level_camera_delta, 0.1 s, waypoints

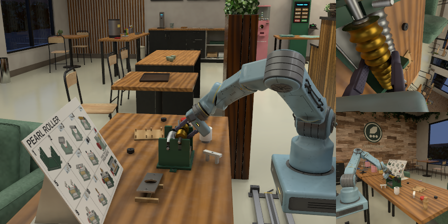R 39 424 1258, -74 66 11, -65 -75 9, 38. Base. Camera 547, 0 27 96, 100 0 0

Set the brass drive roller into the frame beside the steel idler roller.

R500506500500501500462
